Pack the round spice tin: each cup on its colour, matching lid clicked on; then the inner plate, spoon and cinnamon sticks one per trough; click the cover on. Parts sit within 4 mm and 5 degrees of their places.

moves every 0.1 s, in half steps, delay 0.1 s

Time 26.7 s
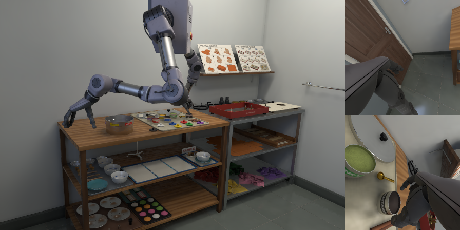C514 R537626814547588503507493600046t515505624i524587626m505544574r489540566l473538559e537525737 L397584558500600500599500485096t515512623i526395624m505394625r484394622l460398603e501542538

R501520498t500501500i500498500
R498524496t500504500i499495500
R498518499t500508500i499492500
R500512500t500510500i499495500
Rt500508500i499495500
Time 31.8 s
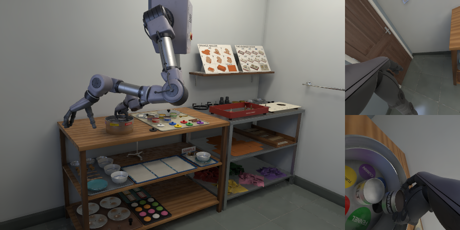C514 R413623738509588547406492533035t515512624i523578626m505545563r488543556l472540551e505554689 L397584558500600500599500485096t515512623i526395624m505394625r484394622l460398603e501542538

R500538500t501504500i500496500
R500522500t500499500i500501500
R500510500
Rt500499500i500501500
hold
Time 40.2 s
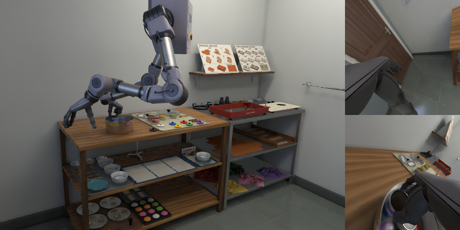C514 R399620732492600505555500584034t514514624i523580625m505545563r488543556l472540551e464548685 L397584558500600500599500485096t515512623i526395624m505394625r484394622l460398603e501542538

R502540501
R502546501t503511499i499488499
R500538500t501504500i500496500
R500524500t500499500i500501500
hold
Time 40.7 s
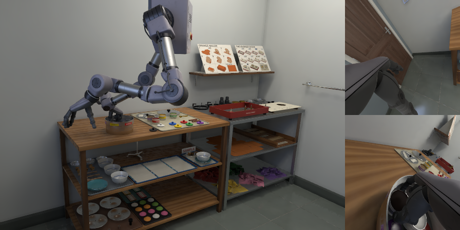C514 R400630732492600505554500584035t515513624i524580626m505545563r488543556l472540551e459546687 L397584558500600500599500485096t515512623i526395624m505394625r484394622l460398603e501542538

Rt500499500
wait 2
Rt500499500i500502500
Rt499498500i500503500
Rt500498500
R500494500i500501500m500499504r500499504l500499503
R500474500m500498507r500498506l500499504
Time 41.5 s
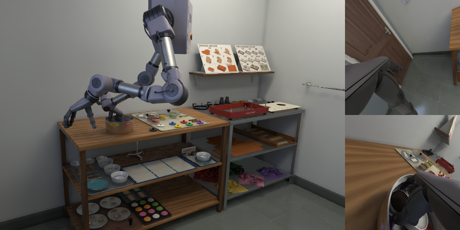C514 R400631732492600505554500584040t514509624i524584626m505545563r488543556l472540551e459546687 L397584558500600500599500485096t515512623i526395624m505394625r484394622l460398603e501542538

R500450500i500499500m500498507r500497507l500499504
R502422501500496500500m500500506r500499505l500499504
R508410507501494498500t500498500i500502500m500501504r500500504l500499504
R533422528501494498500t500496500i500504500m500501503l500499503
R555444552500494500500
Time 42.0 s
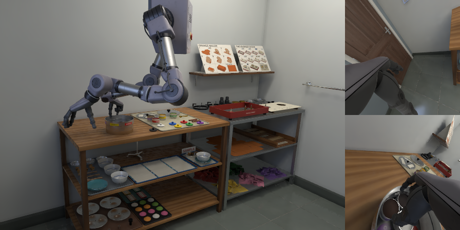C514 R401613733492600505552500585041t514508624i524585626m505543573r489540565l473538558e467549685 L397584558500600500599500485096t515512623i526395624m505394625r484394622l460398603e501542538

R574478568500492500500
R578504572500492500500t501499500i500501500
R580516573501494498500
R580518573503494499500
R580516573502492501500
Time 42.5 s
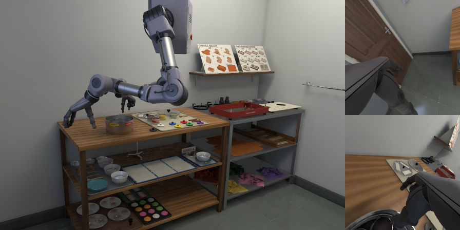C514 R421611751492600505546499589046t515505624i524588626m505543574r489540566l473538559e487553697 L397584558500600500599500485096t515512623i526395624m505394625r484394622l460398603e501542537

R581518572500492500500
R578516572500494500500
R582518574500494500500
R581518572500494500500
R579518571500494500500
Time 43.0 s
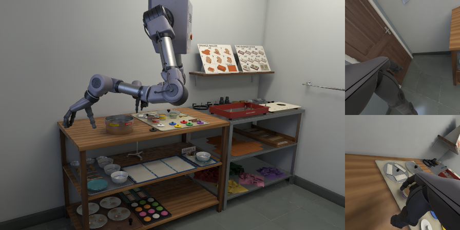C514 R443616771491600504540499592046t515505624i524588626m505543574r489540566l473538559e509549714 L397584558500600500599500485096t515512623i526395624m505394625r484394622l460398603e501542537

R576524569500494500500
R567532561500494500500
R549538544500494500500
R531536527
R514522512
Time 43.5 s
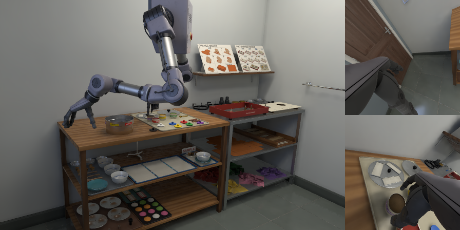C514 R460624787491600503535500594046t515505624i524588626m505543574r489540566l473538559e521540727 L397584558500600500599500485096t515512623i526395624m505394625r484394622l460398603e501542537

hold
R500500500
hold
R500502500
R500512500502498501500
R500522500t500501500i500498500
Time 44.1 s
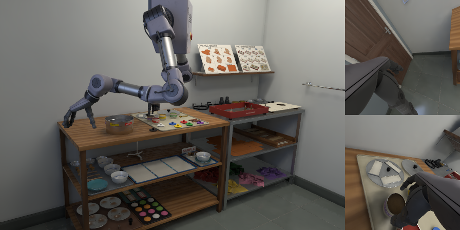C514 R461626788491600504535500594046t515505624i524588626m505543574r489540566l473538559e521541726 L397584558500600500599500485096t515512623i526395624m505394625r484394622l460398603e501542538

R499526497t500505500i500495500
R499522497t500508500i499492500
Rt500510500i500495500
Rt500503500i500495500
R500500500t500499500i500497500
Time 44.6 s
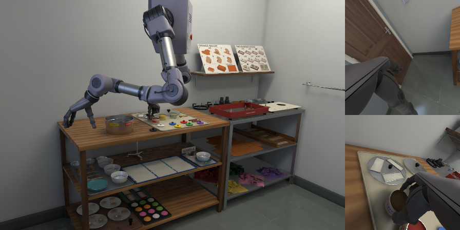C514 R461631788491599504534499594036t515512624i524582626m505543574r489540566l473538559e518543724 L397584558500600500599500485096t515512623i526395624m505394625r484394622l460398603e501542538

Rt500505500i499491499m500500499r500500499l500500499
R500496500t501512499i499488498m500500497r500500497l500500497
R500476500500498500500t501515499i499487498
R499452502500494500500t502516498i499486498m500500497r500500497l500500498
R486430497500488500500t502516498m500500497r500500497l500500498
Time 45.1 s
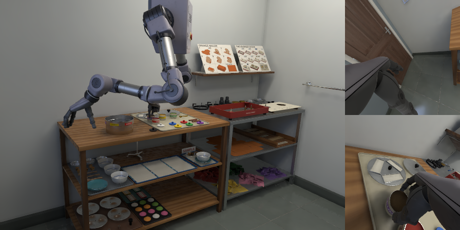C514 R461627788490599504533499594035t514512624i523578625m505544571r489540563l473538556e519542725 L397584558500600500599500485096t515512623i526395624m505394625r484394622l460398603e501542538

R469418485500484500500m500500497l500500498
R443432470500480500500i499485498m500500497r500500497l500500498
R422456460500478500500
R407474454500478500500m500500497r500501497l500501498
R405482453500478500500
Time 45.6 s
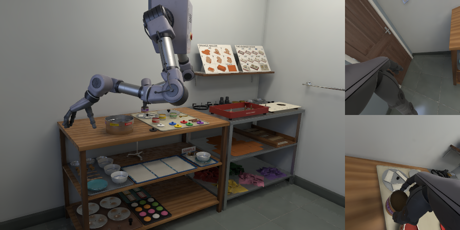C514 R447611781490599503517499599034t515513624i523579626m505544567r488541559l473538554e524539728 L397584558500600500599500485096t515512623i526395624m505394625r484394622l460398603e501542538

R403486452500478500500m500500497r500501498l500501498
R406488451500480500500
R409488446500480500500
R414486437500478500500m500501499r500501499l500501499
R430486425499478502500
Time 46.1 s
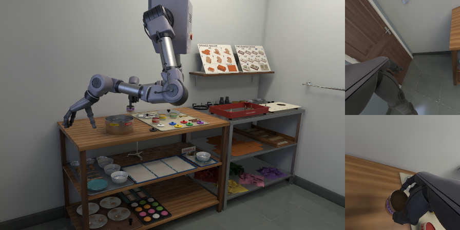C514 R422607766490600501497499600034t515513624i523579626m505544563r488542556l472539551e506549715 L397584558500600500599500485096t515512623i526395624m505394625r484394622l460398603e501542538

R442486416499478502500
R453486409500478500500
R458486405500480500500
R460486404499480502500
R460488401499478502500
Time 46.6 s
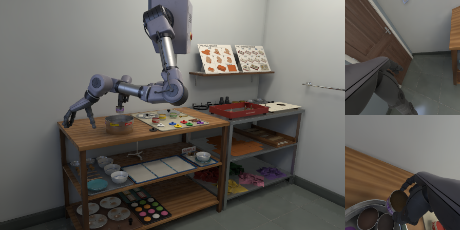C514 R407603742490600499476499597034t515513624i523579626m505545563r488543555l472540551e497554696 L397584558500600500599500485096t515512623i526395624m505394625r484394622l460398603e501542538

R463496408500478500500
R465504416500482500500
R473518434499484502500
R482526455499488502500
R493520480
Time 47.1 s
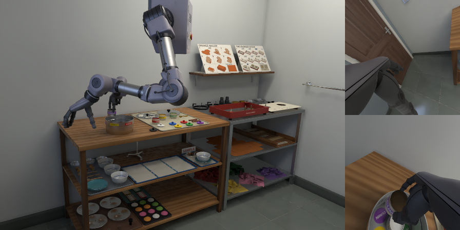C514 R398605720490599497460498592034t515513624i523579626m505545563r488543555l472540551e492554676 L397584558500600500599500485096t515512623i526395624m505394625r484394622l460398603e501542538

hold
hold
hold
R500524500498500499500
R498548499
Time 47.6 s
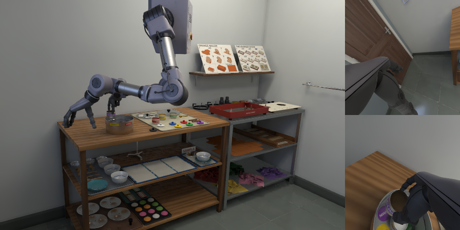C514 R398607718490599497459498591034t515513624i523579626m505545563r488543555l472540551e492553675 L397584558500600500599500485096t515512623i526395624m505394625r484394622l460398603e501542538

R498552499
R498542499
R497532501t503514499
R496526500
R496528500
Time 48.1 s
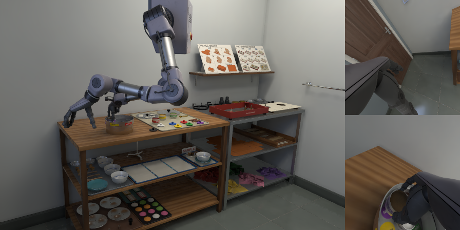C514 R397619718490599497459499591035t515512624i523579626m505545563r488543555l472540551e490553677 L397584558500600500599500485096t515512623i526395624m505394625r484394622l460398603e501542538

R498532499
R500540500
R501546503t501512499i499489499
R501536503t501504500i500496500
R500522500t500499500i500501500
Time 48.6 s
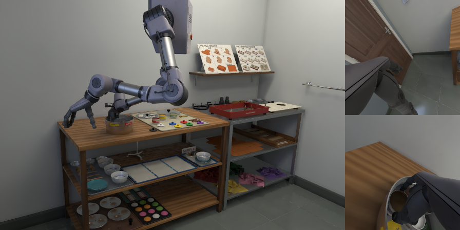C514 R397629718490599497459499591035t515512624i523579626m505545563r488543555l472540551e487553679 L397584558500600500599500485096t515512623i526395624m505394625r484394622l460398603e501542538

hold
R500502500t500499500
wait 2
Rt500498500i500502500
R500498500i500503500
hold
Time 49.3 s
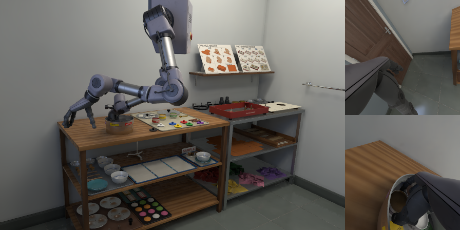C514 R397631718490599496459499591039t515509625i524581626m505545563r488543555l472540551e486553680 L397584558500600500599500485096t515512623i526395624m505394625r484394622l460398603e501542538

R500496500t500501500m500499505r500498505l500499504
R500476500t500501500m500498507r500499505l501498505
R500450500m500498507r500499505l501498506
R504426505500506500500m500500506r500499506l500499505
R514412512500510500500t499498500i500503500m500501504
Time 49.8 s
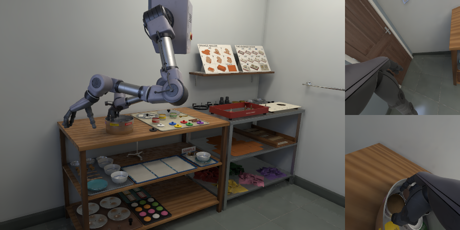C514 R397624718490599497459499591039t515509624i524583626m505542570r489541561l473538557e488554679 L397584558500600500599500485096t515512623i526395624m505394625r484394622l460398603e501542538

R536424534500512500500t500496500i501505500m500501503l500500502
R559454554501512498500t500496500r500500502
R575482570501512498500i500502500r500500501
R576502573500512500500
R577510576500512500500
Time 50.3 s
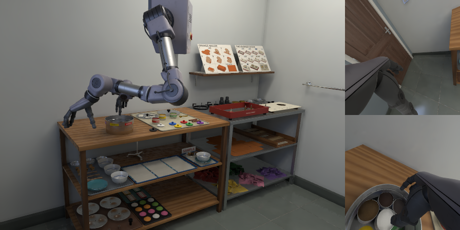C514 R411610731490599498470499595046t515505625i524588626m505543574r489540566l473538559e499554683 L397584558500600500599500485096t515512623i526395624m505394625r484394622l460398603e501542537

R578510577501512498500
R579510575501512498500
R577510574500512500500
R579510575500512500500
R577510576500512500500
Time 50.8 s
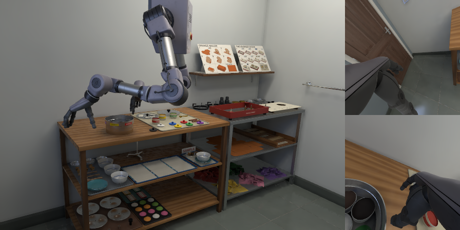C514 R432613752490599499480499598046t515505625i524588626m505543574r489540566l473538559e517550702 L397584558500600500599500485096t515512623i526395624m505394625r484394622l460398603e501542537

R577510576500512500500
R577510574501512498500
R577510574501512498500
R579510575500512500500
R577510574500512500500
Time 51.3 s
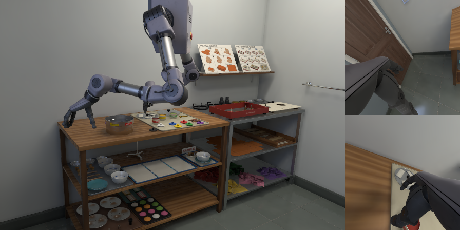C514 R453616772490599500491499600046t515505625i524588626m505543574r489540566l473538559e531538722 L397584558500600500599500485096t515512623i526395624m505394625r484394622l460398603e501542537

R579510575500512500500
R576510573500512500500
R577510574501512498500
R572518568501512498500
R567528564500512500500
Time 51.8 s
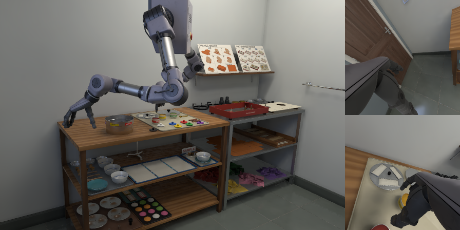C514 R473618793490600501503499600046t515505625i524588626m505543574r489540566l473538559e538525737 L397584558500600500599500485096t515512623i526395624m505394625r484394622l460398603e501542537

R551534548500510500500
R530534528500506500500
R515524513
hold
hold
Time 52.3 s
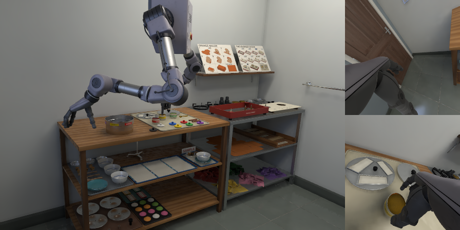C514 R483626802490599501509500600046t515505625i524588626m505543574r489540566l473538559e536526737 L397584558500600500599500485096t515512623i526395624m505394625r484394622l460398603e501542538

hold
R499510497
R498520499503502499500i500499500
R498524499t500504500i500495500
R500522500500500500500t500507500i499492500
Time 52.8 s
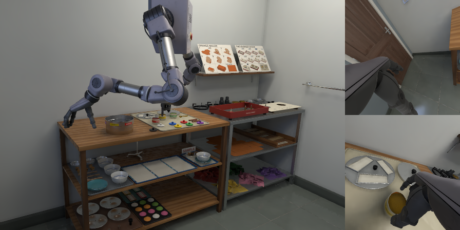C514 R483629802490599502510499600046t515505625i524587626m505543574r489540566l473538559e534528736 L397584558500600500599500485096t515512623i526395624m505394625r484394622l460398603e501542538

R500512500t500510500i499490500
Rt500509500i500495500
R500500500t500498500i500499500
Rt501503500i500493499m500500499r500500499l500500499
R500496500t501509499i499487498m500500497r500500497l500500497
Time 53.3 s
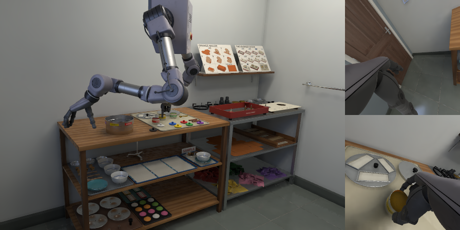C514 R483631802490599502509499600037t515510625i524581626m505543574r489540566l473538559e532531734 L397584558500600500599500485096t515512623i526395624m505394625r484394622l460398603e501542538

R500474500500496500500t501513499i499486498
R497450498500490500500t501513499m500500497r500500497l500500498
R485430482500478500500t502516498i499486498m500500497r500500497l500500498
R465422460500466500500i499486498m500500497l500500498
R447444435500462500500m500500497r500500497l500500498
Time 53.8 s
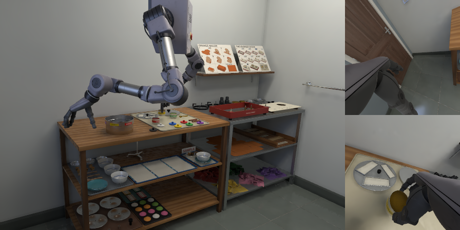C514 R481619799490600501497499600034t514512624i523578626m505544569r489540561l473538555e539521740 L397584558500600500599500485096t515512623i526395624m505394625r484394622l460398603e501542537

R434468421500462500500
R428482413497462501500t502514499i499484498m500500497r500501497l500501498
R429486414497460501500
R430486416499460502500m500500497r500501498l500501498
R427486415500460500500
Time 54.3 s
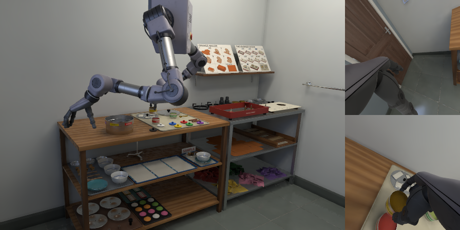C514 R463611777491600497462499592035t514511624i523578626m505544565r488541557l473538553e543518739 L397584558500600500599500485096t515512623i526395624m505394625r484394622l460398603e501542538

R427486415500460500500
R427484415499462502500t503516498i499486497m500501499r500501499l500501499
R429484414499462502500
R430486416500462500500
R427486415500460500500
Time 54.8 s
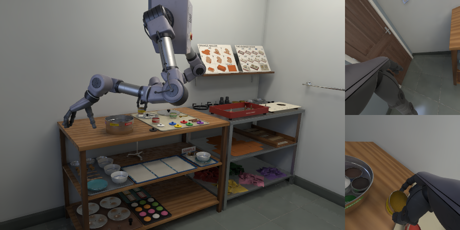C514 R444607754492600494431499573035t515512624i523578626m505545563r488542556l472540551e541530726 L397584558500600500599500485096t515512623i526395624m505394625r484394622l460398603e501542538

R430486416498460499500
R430484416498460499500
R430484416500462500500
R428486416499462502500
R428486416499460502500
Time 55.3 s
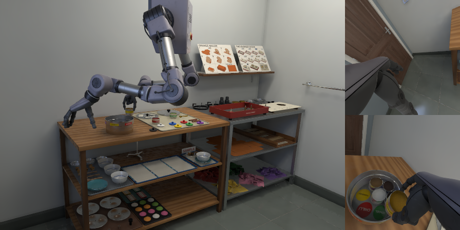C514 R425603730495600492410499544035t515512624i523578626m505545563r488542556l472540551e530545708 L397584558500600500599500485096t515512623i526395624m505394625r484394622l460398603e501542538

R432492417500460500500
R436502422500464500500
R452516443500472500500
R470526464500480500500
R485520482498488499500
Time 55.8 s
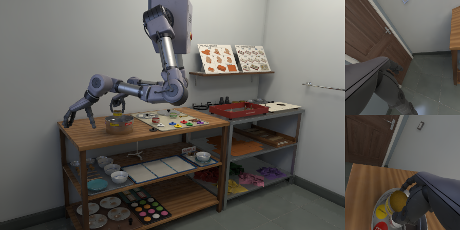C514 R408604711498600491401499513035t515512624i523578626m505545563r488542556l472540551e512553690 L397584558500600500599500485096t515512623i526395624m505394625r484394622l460398603e501542538

hold
hold
hold
hold
hold
R502526501
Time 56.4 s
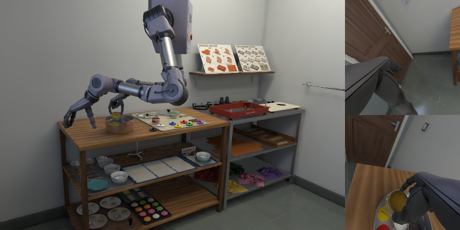C514 R407606709498599490400499510035t515512624i523578626m505545563r488542556l472540551e509553689 L397584558500600500599500485096t515512623i526395624m505394625r484394622l460398603e501542538

R500550500
R500552500
R500542500
R499534497
R499528495
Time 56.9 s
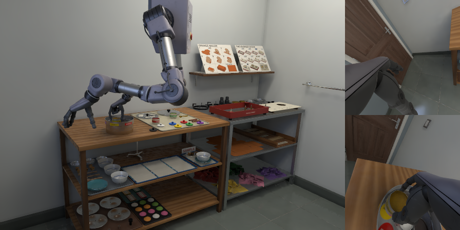C514 R407616709498599490400499510035t515512624i523578626m505545563r488542556l472540551e508553689 L397584558500600500599500485096t515512623i526395624m505394625r484394622l460398603e501542538

R499528497
R500532500
R500540500
R498544499t501511499i499489498
R497534501t501504500i500496500
